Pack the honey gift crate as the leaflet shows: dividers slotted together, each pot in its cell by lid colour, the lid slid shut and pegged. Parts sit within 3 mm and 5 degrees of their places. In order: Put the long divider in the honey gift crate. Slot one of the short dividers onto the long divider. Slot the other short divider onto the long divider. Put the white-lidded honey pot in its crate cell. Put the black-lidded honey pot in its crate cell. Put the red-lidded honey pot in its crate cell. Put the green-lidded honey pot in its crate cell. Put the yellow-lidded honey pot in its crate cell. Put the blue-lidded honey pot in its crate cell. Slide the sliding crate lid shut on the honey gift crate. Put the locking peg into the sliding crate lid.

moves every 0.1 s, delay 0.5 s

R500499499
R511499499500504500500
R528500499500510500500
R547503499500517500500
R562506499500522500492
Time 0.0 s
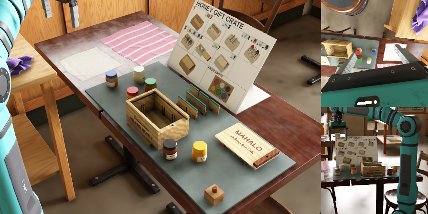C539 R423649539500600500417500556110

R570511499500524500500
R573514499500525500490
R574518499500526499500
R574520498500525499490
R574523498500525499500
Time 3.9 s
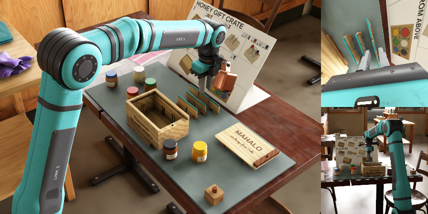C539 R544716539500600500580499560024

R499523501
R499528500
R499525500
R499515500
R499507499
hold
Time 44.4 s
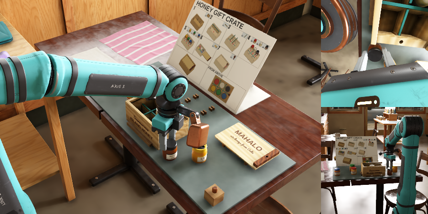C539 R509719472500600500554500584042

R502444536500485500500
R503457549500483500500
R503479558500480500500
R504500560500479500500
R503518549500480500500
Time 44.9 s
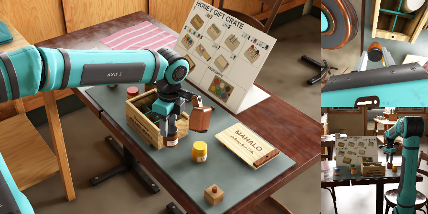C539 R509700473500600500550500587042

R502526534501483500500
R500522518501489500500
hold
hold
hold
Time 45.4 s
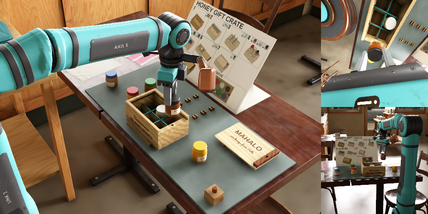C539 R510688491500600499529501596042

hold
hold
R499503499
R499509499
R500520499
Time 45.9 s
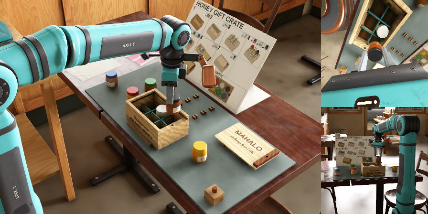C539 R511696500500600499514501599042

R500530499
R500536499
R499539499
R499535500
R499531500
R499523500
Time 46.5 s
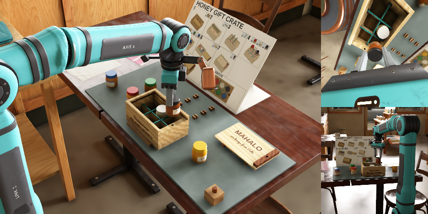C539 R511700500500600499514501599042

R499516499
R499508499
hold
hold
hold
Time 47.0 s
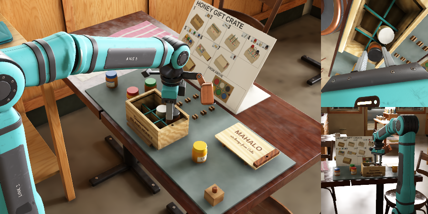C539 R511713500500600499514501599042

R499500499500500500510
R499500499500500500504
R499492499
R500477500
R499460500500499500500
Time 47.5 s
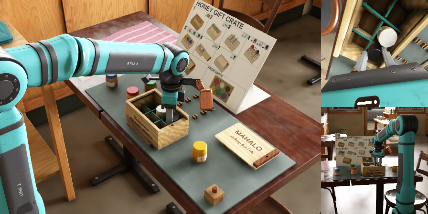C539 R511717500500600500514500599042

R499446500500498500500
R497446502500494500500
R495456505500487500500
R490470510500481500503
R484481516500477500500
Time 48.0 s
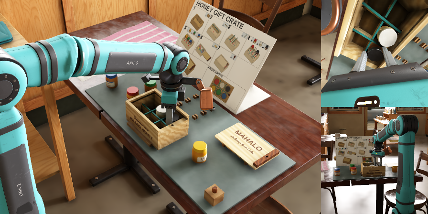C539 R511714500500600499514501599046

R479488522500475500504
R473493528500475500500
R470498532500475500504
R466502535500475501500
R464505538500475501504
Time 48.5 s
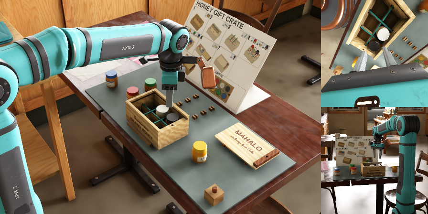C539 R509697501500600500500500600049

R463509539500475501500
R463512540501475500503
R463515539501475500500
R465517537501475501500
R467520534501475501500
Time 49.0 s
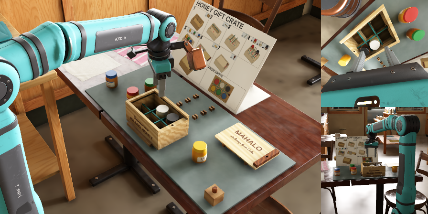C539 R499696513501600499466501594061

R472522530501475501500
R476524525501475501500
R481523519501476501503
R487522513500478500500
R492517507501483500500
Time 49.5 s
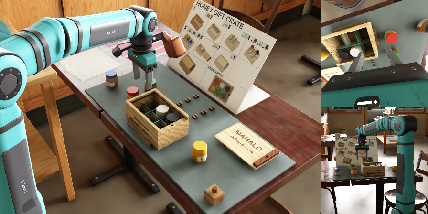C539 R485701529501600499436501577064

hold
hold
hold
R500499500
hold
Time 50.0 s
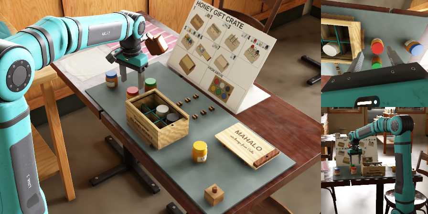C539 R477710537500600499416500555067

hold
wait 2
R500508499
R500516499
R500520499
R500518499
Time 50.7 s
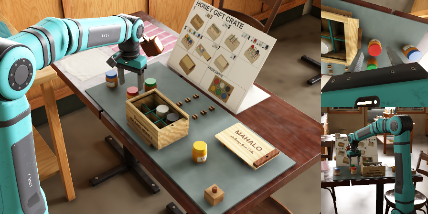C539 R476712538500600500412500547067

R499511499
hold
hold
R500500499500500500460
R500499499500500500460
R500499499500500500460
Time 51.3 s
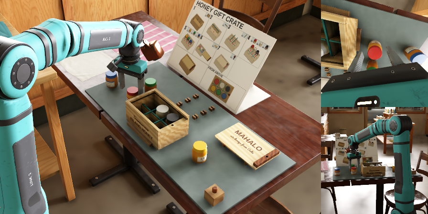C539 R476718538500600500412500547067

R500499499500500500460
R500499499500500500490
R500499499500500500490
R500499499500500500490
hold
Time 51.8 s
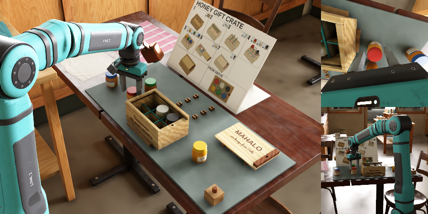C539 R476719538500600500412500547042

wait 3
R500486499
R501471498500499500500
R505452495500495500500
R511439489500491500500
R521437479500488500500
R530441471500486500500
R539455462500484500500
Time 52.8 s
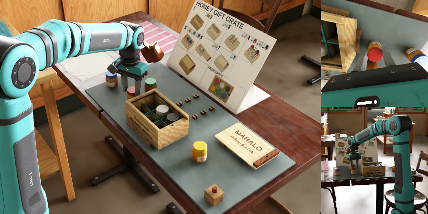C539 R476717538500600500412500547042

R544470458500483500500
R539492462500483500500
R530509471500485500500
R517514482499489499500
R508510491
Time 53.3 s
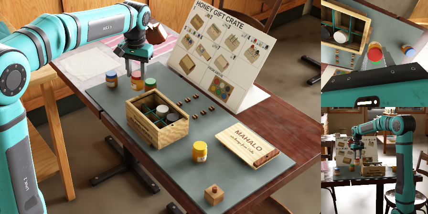C539 R483697532500600500406500535042

hold
R500500499500499500500
hold
hold
R499503499
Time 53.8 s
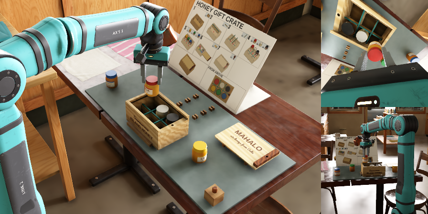C539 R496695520500600500401500515042

R499509499
R499520499
R500530499
R500537500
R500539499
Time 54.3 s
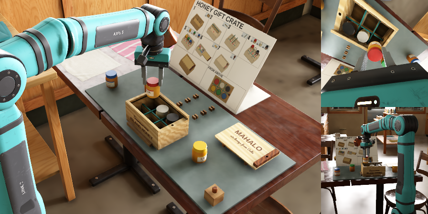C539 R496696520500600500401500514042

R499535499
R499530499
R499522499
R499516499
hold
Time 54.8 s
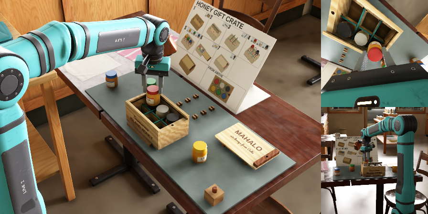C539 R496707520499600500401500514042

R500503500
hold
hold
R500500499500500500510
R499500499500500499504
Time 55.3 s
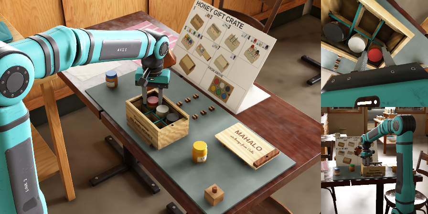C539 R496717520500600500401500514042

R499492499
R499477499
R499458500500501500500
R500442501500502500500
R499441512500506500507
R497453532500511500500
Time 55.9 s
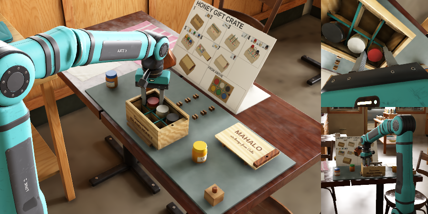C539 R496717520500600500401500514046

R495475551500515500508
R494497564500516500500
R493515567500515500505
R493528564500514500500
R494536555500514500500
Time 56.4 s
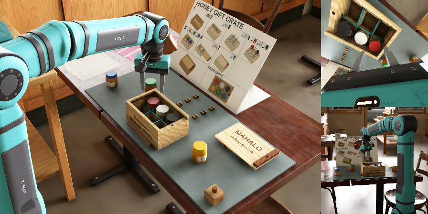C539 R496700521500600500402500517053

R496540541501513500500
R497534525501510500500
R498521512501506500500
hold
hold
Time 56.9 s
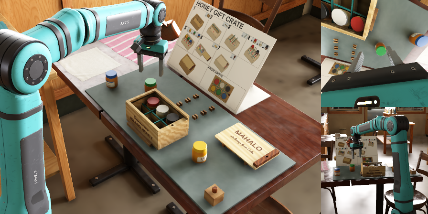C539 R494702545500600499407501537066

R500500500
hold
hold
hold
R500508499
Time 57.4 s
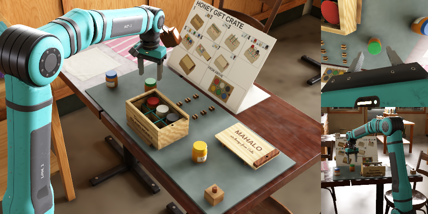C539 R493712554500600500412500547066

R500516499
R500520499
R500517499
R499511499
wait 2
R500499499500500500460
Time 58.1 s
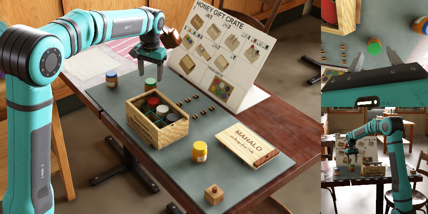C539 R493715554500600500412500547066

R500498499500500500460
R500498499500500500460
R500498499500500500490
R500498499500500500490
R500498499500500500490
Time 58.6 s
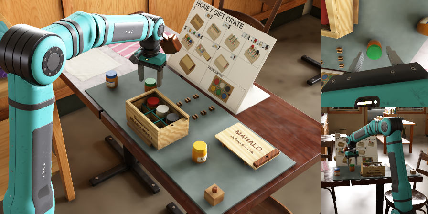C539 R493719554500600500412500547066

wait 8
R500485499500501500500
R500471497500503500500
R500453489500506500500
R500443479500508500500
R500441465500510500500
R500445453500511500500
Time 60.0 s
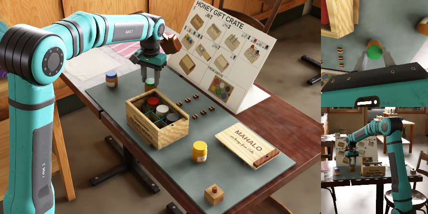C539 R493719554500600499412500547042

R500454443500512500500
R500463436500512500500
R500474431499512500500
R500483428499512500500
R500493426499513500500
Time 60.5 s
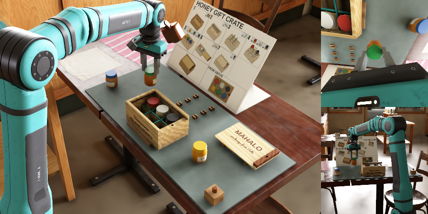C539 R494699545500600500417500556042

R500503428500514500500
R500513440500514500500
R500521455499513499500
R500519473499510499500
hold
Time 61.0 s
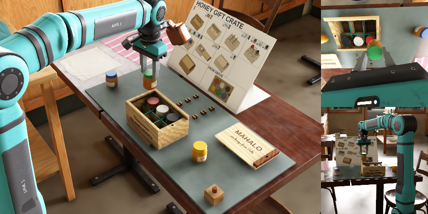C539 R494689522500600500427500568042

hold
hold
hold
hold
hold
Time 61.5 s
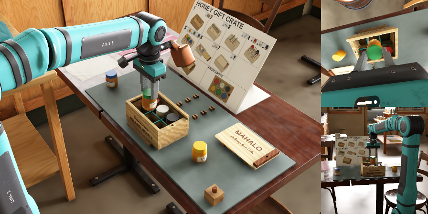C539 R494695503500600499439500579042

R499503500
R499509500
R499520500
R500530499
R500536499
R499539499
R499535499
R499531499
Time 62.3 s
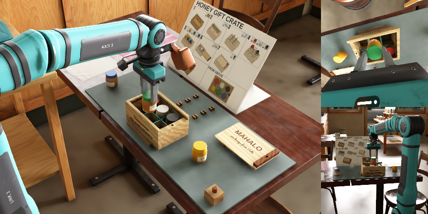C539 R494697502500600499440501580042

R499523499
R499516499
R500508500
hold
hold
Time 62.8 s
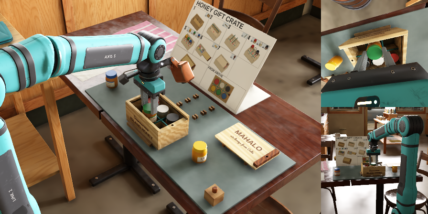C539 R494712502500600499440501580042

R499499499
hold
hold
hold
hold
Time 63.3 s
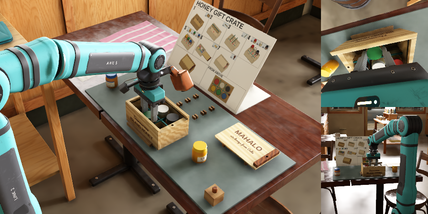C539 R494717502500600499440501580042

R499499500
hold
hold
R499500499500500500510
R500500499500500500508
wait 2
R499492500
R499479500
R499462499
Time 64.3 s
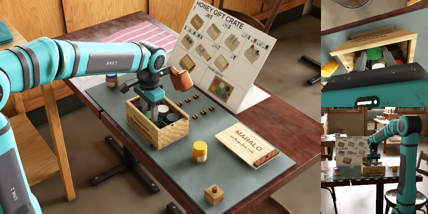C539 R494718502500600499440501580050

R499447499
R507443493500500500503
R520450484
R535465473500500500504
R545481464
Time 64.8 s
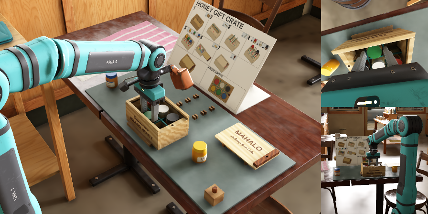C539 R494713502500600499440501580050

R551495459500500500504
R552505457
R553512457500500500503
R552517458
R551522459
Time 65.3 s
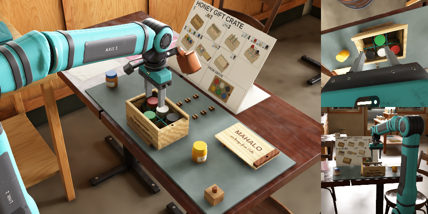C539 R502696496500600500440500580057

R549527461
R543531466
R533534473
R521529482500500499503
hold
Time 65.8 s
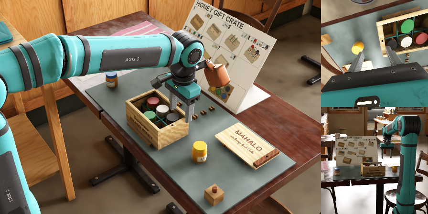C539 R520699481499600500440499580064

R503508496
hold
hold
hold
hold
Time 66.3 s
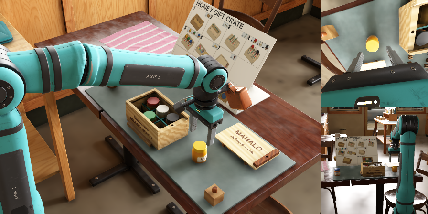C539 R535712469499600500440499580067

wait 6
R499507500
R499515500
R499520500
R499518500
R499511500
hold
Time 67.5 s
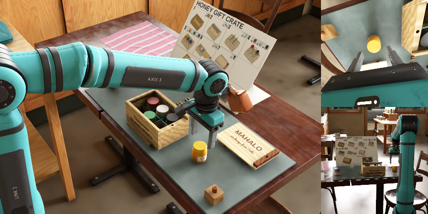C539 R535712469500600500440500580067

hold
R498499500500500500460
R498499500500500500460
R499499500500500500460
R499499500500500500460
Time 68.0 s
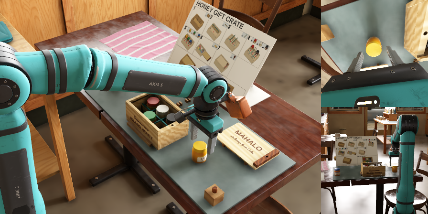C539 R535719469500600500440500580067

R499499500500500500490
R499499499500500500490
R499499499500500500490
hold
hold
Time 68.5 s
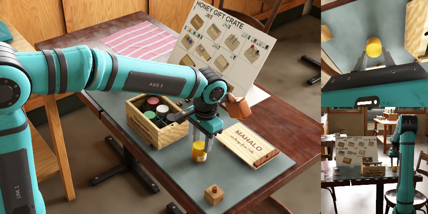C539 R535719469500600500440500580042

hold
R499499500
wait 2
R498485501500503499500
R495471503500507499500
R487454510500512499500
R477445518500516500500
R467445528500518500500
R459450536500518500500
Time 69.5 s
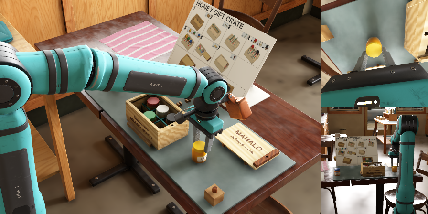C539 R535719469499600500440499580042

R453459541500518501500
R449466544501517501500
R446474546501517501500
R445480548501517501500
R444486549501518500500
